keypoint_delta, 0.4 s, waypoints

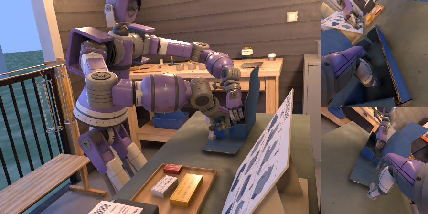R 158 400 922, 8 100 2, 58 -6 81, 29, tips 16 16 107, 16 78 107, 6 43 74, -10 40 66. L 280 451 1158, 18 98 -6, 27 1 96, 30, tips 12 -14 123, 15 -75 124, 6 -43 73, -10 -41 64. Base. Camera 468, -3 28 96, 99 11 0

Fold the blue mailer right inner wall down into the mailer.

R507541496490502509500498512t500500499i500500500m500500500r500500500 L500514502498501505495501496t503501500i500494501m500500500r500500499 B500500500
